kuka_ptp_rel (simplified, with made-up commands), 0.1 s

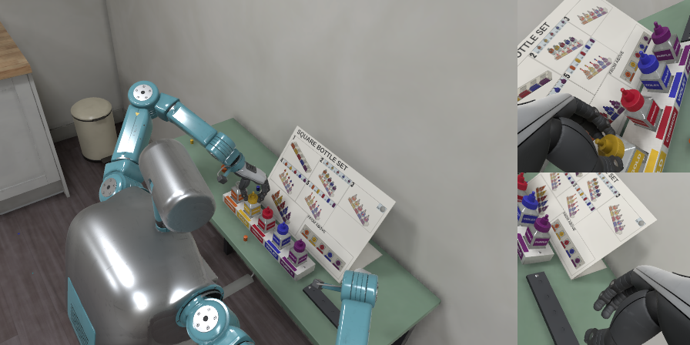R joints 125 88 -86 125 96 -76 17, 439 -341 153, 0 0 -100, 92 39 0, 25, tips 15 27 124, 24 67 125, 6 66 125. L joints 142 47 -119 128 81 -52 57, 476 129 103, -1 1 -100, -87 49 1, 24, tips 15 -27 124, 25 -65 126, 7 -66 125. Torso joints 199. Base. Camera -148 -657 1092, 47 58 -66, 81 -59 6

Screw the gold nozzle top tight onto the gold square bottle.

R: GRIP(25.1)
L: PTP_REL {A1 -2.52, A2 1.12, A3 1.93, A4 -3.06, A5 8.14, A6 1.33, A7 -16.01}
L: GRIP(9.4)
